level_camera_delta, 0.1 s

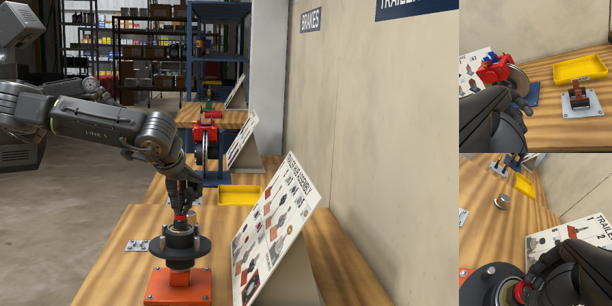R -97 344 1034, 1 100 0, 48 -1 88, 7, tips 12 29 105, 19 49 105, 5 49 105, -8 34 55, -18 33 50. L -426 326 1998, 17 94 -30, -89 1 -46, 37, tips 12 -5 95, 13 -73 96, 5 -36 62, -9 -34 55, -18 -33 49. Base. Camera 1368, 1 21 98, 100 -2 0

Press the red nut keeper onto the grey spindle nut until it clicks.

R500511500500500500501t501500500i501501500m500500500r500500500l500500500 L500500500500500500501t500500500m500500499l500500500 B500500500
